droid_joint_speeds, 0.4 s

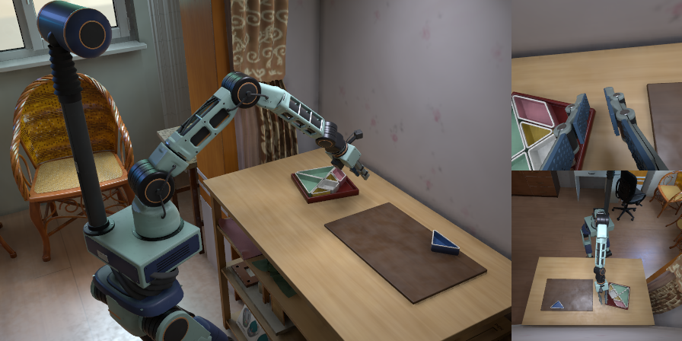R joints 19 49 -4 82 -126 -13 -61, 752 -243 107, 65 -10 -75, -15 -99 0, 26. Torso joints 338. Base. Camera -702 -1068 1009, 65 60 -47, 66 -75 -5

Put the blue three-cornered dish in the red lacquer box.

[0.02, -0.02, -0.26, 0.12, 0.19, 0.23, 0.28, 0.81, -0.001, 0.000, 0.000, 0.000]
